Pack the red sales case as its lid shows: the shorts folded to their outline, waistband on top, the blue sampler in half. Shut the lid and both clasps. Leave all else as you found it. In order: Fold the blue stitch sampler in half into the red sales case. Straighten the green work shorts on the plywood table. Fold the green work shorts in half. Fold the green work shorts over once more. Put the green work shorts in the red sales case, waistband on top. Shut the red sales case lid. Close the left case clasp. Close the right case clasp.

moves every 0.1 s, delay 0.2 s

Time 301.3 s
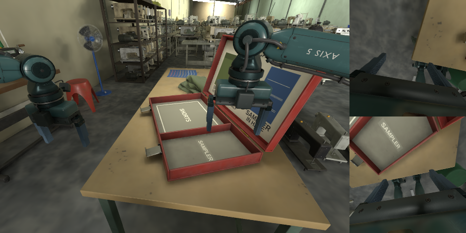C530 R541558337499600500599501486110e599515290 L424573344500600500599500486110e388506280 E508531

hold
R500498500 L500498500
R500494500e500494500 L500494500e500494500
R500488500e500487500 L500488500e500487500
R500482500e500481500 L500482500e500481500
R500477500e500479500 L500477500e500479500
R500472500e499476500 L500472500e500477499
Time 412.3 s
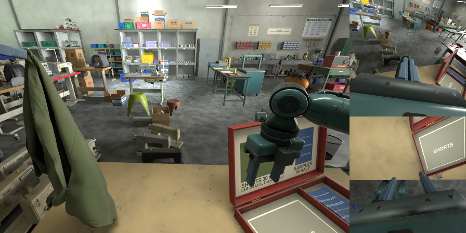C523 R559575327500600500598500518059e620535284 L413501353539530587591500459003e372536255 E500524

L468502500499495501500
L471502500499495501500
L476502501499496501500
L481502500499497501500
L488501500500498500500
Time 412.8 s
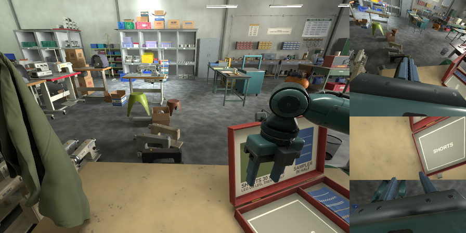C523 R559575327500600500598500518059e620535284 L396502353532533589594500466003e371537252 E500524

L493500500500498500500
L497499500
hold
hold
hold
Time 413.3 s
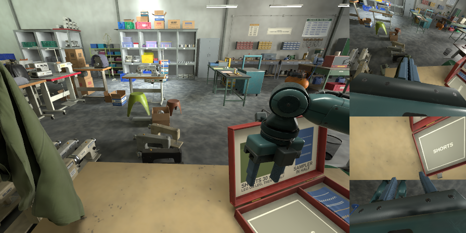C523 R559575327500600500598500518059e620535284 L391503353529535589595500469003e371537251 E500524

hold
hold
hold
L501499499
hold
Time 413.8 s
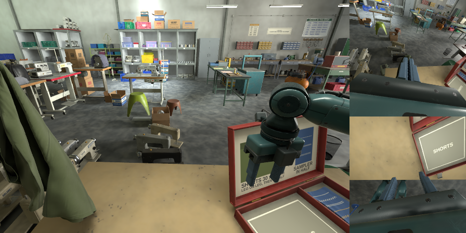C523 R559575327500600500598500518059e620535284 L391503353529535589595500469003e371537251 E500524

hold
hold
hold
hold
hold
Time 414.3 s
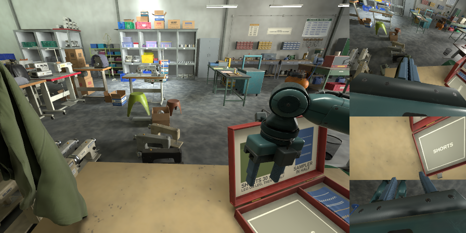C523 R559575327500600500598500518059e620535284 L391503353529535589595500469003e371537251 E500524

hold
hold
hold
hold
hold
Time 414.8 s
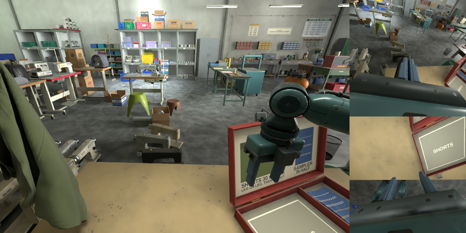C523 R559575327500600500598500518059e620535284 L391503353529535589595500469003e371537251 E500524

hold
hold
L501501500
L502502499
L504505499500500500500
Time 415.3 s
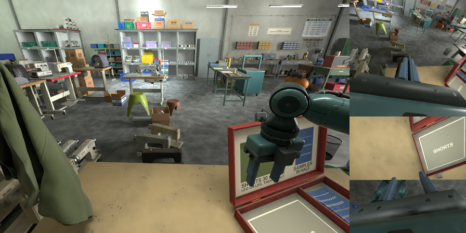C523 R559575327500600500598500518059e620535284 L391503353529534589595500469003e371537251 E500524

L505508498499500500500
L508511498
L510514497499500500500
L512517496498501501500
L513520495497501501500
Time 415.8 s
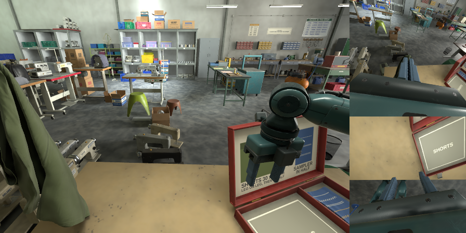C523 R559575327500600500598500518059e620535284 L394507353529536589595500469003e370538249 E500524

L516523495497500501500
L518526495497500501500
L521529495496500501500
L522530494496500501500
L524532494496501501500
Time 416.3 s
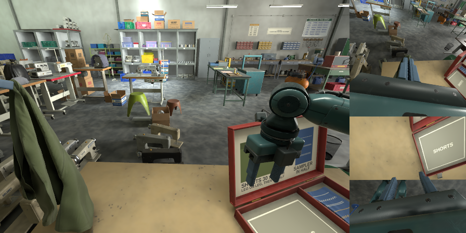C523 R559575327500600500598500518059e620535284 L402520350529541586595500469003e369540244 E500524

L524532493495501501500
L525532494495500501500
L525532494495500502500
L526531494495500502500
L526531494495500502500
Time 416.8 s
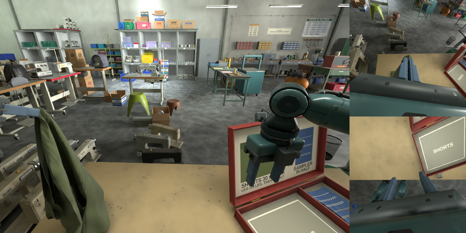C523 R559575327500600500598500518059e620535284 L415537347528550582595500468003e369541241 E500524

L527531494494500502500
L527531494494500501500
L527531494495500501500
L526531494495500502500e502501516
Re499498500 L527530494494501502500e503500519
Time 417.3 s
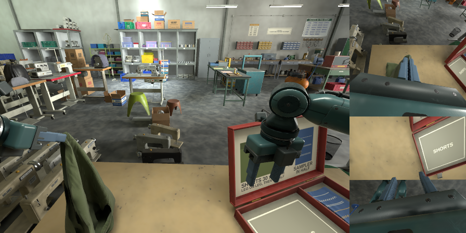C523 R559575327500600500598500518059e620535284 L429554344526559577595500469003e369542245 E500524

L527530494494501502500
L527530494495500502500
L528530494495500501500
L528530494494500501500
L528530494494500502500
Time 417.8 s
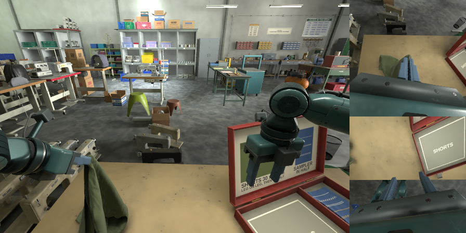C523 R559576327500600500598500518059e620534284 L444571341524567571595500468003e371544255 E500524

L528530494495500502500
L528530493495500502500
L528529493495500502500
L528529493494500502500
L528529494494500502500e519511528
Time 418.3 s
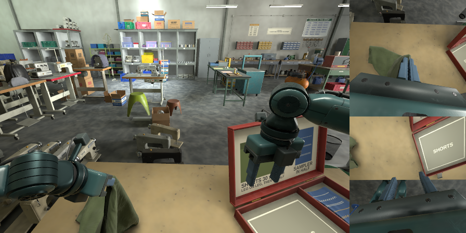C523 R559576327500600500598500518059e620534284 L459587338521574563595500468003e378549271 E500524

L528529493494500502500e523511528
L528529493494500502500
L528529492493501502500
L528528492493501502500
L528528491493501502500
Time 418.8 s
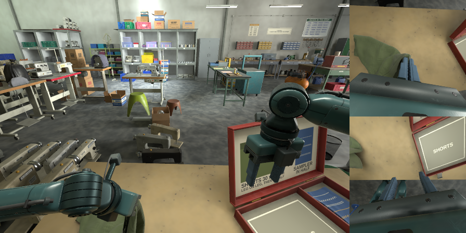C523 R559576327500600500598500518059e620534284 L474603335518582555595500468003e389556286 E500524

L528528492494500502500
L529528492494500502500
L529528491493501502500e531513516
L529527491493501502500
L529527491494501502500
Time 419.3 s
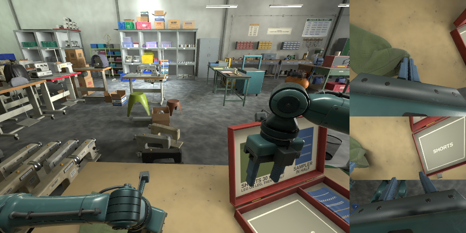C523 R559576327500600500598500518059e620534284 L489618330515588544594500467003e405566296 E500524

L529527491494501502500
L528526492494500502500
L528525492493500502500
L527524492494501502500
L524522492495501502500
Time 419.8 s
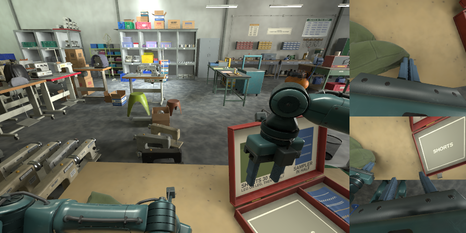C523 R559575327500600500598500518059e620534284 L504633326511594533594500466003e422574302 E500524

L521519493495500501500e525507502
L519516493496500501500
L517513495497501501500
L514512495497501501500
L511510496497500501500
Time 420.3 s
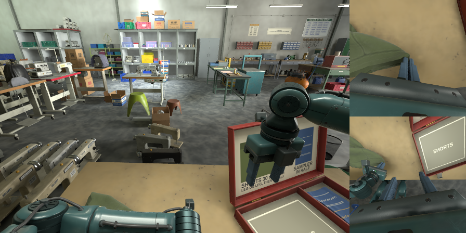C523 R559575327500600500598500518059e620534284 L516643322509597524594500465003e437579303 E500524

L509507497
L506504498499500500500
L504503499
hold
hold
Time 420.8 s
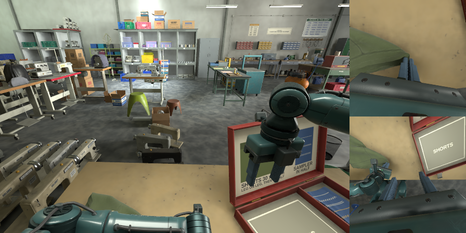C523 R559575327500600500598500518059e620534284 L521647320507598520594500465003e443582302 E500524

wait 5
E503509
E510532
E518563
E525588
E527595
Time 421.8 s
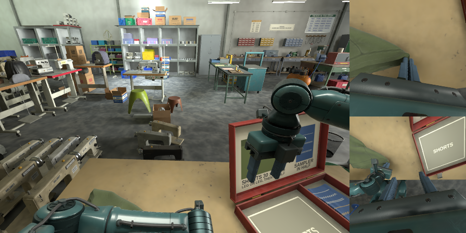C525 R561575327500600500599500517059e621533283 L523647320508598520593500464003e445581303 E501526

L500500500499500500500 E523580
hold
hold
hold
hold
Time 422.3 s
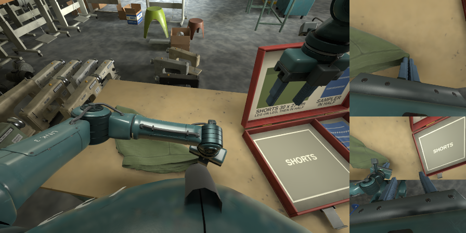C550 R572567324500600500600500504059e626526273 L534639322510598518588500453003e454573315 E508550

hold
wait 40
L503504499500499500500
L505510497500497500500
L507515495499494500500
L509517495498493500500
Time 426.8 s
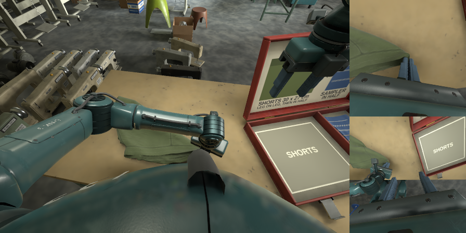C551 R573567324500600500600500504059e626525273 L534639323510598518588500452003e455573315 E508552

L510518495499493500500
L509518494499493500500
L508516495499494500500
L506512496499495500500
L503507498
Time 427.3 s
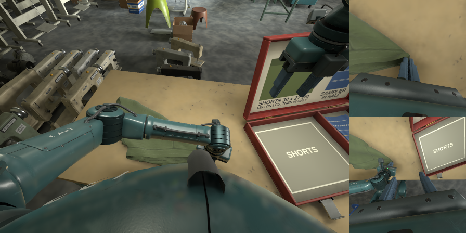C551 R573567324500600500600500504059e626525273 L539649320507598517593500464003e462579311 E508552

L502502499
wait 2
L500500500
hold
L500500500500499500532
hold
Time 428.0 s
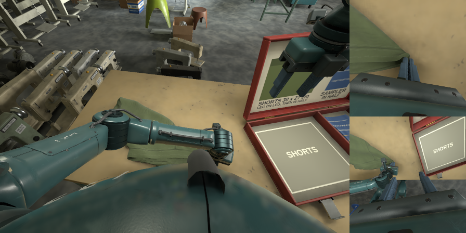C551 R573567324500600500600500504059e626525273 L541652319506598517595500468003e464580309 E508552

hold
hold
hold
hold
hold
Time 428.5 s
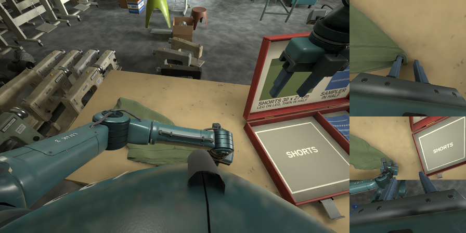C551 R573567324500600500600500504059e626525273 L541652319506598517595500468035e464580309 E508552

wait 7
L500501501
hold
hold
hold
L500498500
L501495500
L501490500e501493505
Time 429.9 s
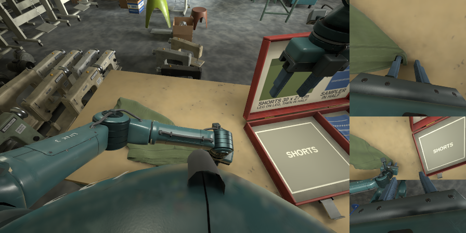C551 R573567324500600500600500504059e626525273 L541652319506598517595500468035e464581309 E508552

L502485499500500500503
L501480498
L501476499500500500505
L500473498500501500500
L498471498500502500500
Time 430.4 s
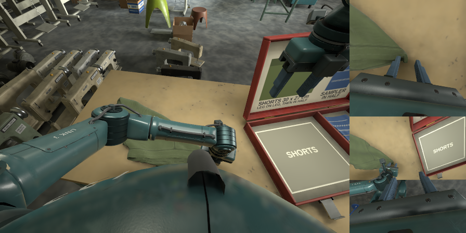C551 R573567324500600500600500504059e626525273 L541646319506598517595500468038e464578311 E508552

L491470499499503501500
L484470499499504501500
L478470499500504500500e477485512
L473472499500504500500
L468473500500504500500
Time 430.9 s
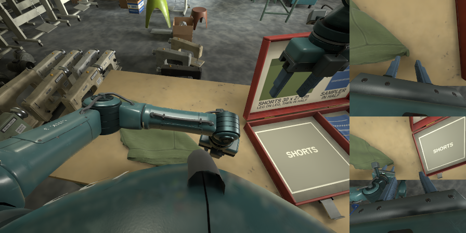C551 R573567324500600500600500504059e626525273 L538630318506598516593500464040e460572315 E508552

L464475500500504501500
L462477501499504501500
L462479502499504500500
L462481503500504500500
L463483504500505501500
